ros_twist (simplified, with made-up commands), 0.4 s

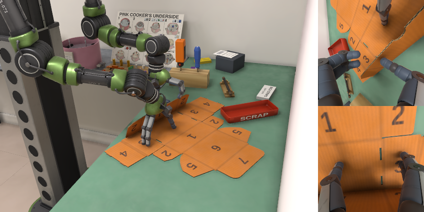R 488 15 17, 14 -6 -99, -25 -97 2, 126, tips 0 -75 145, 12 74 147, -12 74 147. L 472 169 77, 59 4 -81, -78 -25 -58, 40, tips 0 28 129, 12 -30 130, -12 -30 130. Base. Camera 1039 -850 696, -47 74 -48, 86 51 -5

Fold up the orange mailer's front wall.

right_twist: {linear: {x: -0.001, y: 0.000, z: 0.001}, angular: {x: 0.00, y: 0.00, z: 0.00}}
right_gripper: {position: 0.117}
right_thumb: {thumb_x: 0.000, thumb_y: 0.003, thumb_z: 0.000}
right_index: {index_x: 0.000, index_y: 0.000, index_z: 0.000}
right_middle: {middle_x: 0.000, middle_y: 0.000, middle_z: 0.000}
left_twist: {linear: {x: -0.133, y: -0.018, z: -0.065}, angular: {x: 0.25, y: 0.22, z: -1.01}}
left_gripper: {position: 0.042}
left_thumb: {thumb_x: 0.000, thumb_y: 0.004, thumb_z: 0.002}
left_index: {index_x: 0.000, index_y: 0.000, index_z: 0.000}
left_middle: {middle_x: 0.000, middle_y: 0.000, middle_z: 0.000}
cmd_vel: {linear: {x: 0.000, y: 0.000}, angular: {z: 0.000}}
